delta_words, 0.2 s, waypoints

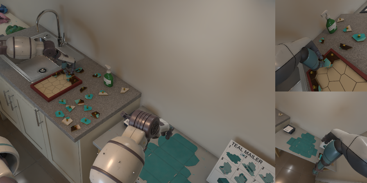R 159 930 728, 0 100 0, 71 0 70, 119, tips 21 -14 152, 30 130 154, 6 130 155. L -372 1294 1604, 0 100 0, -85 0 -53, 0, tips 21 -44 153, 24 -72 155, 9 -54 86. Base. Camera 2286, 6 66 74, 100 -10 0

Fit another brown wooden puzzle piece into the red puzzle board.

R right 0 tipaway 0t500500500i500500500m500500500 L left 21 down 8 away 19 cw 2 open 1t501496499i501504499m500500501 B500500500
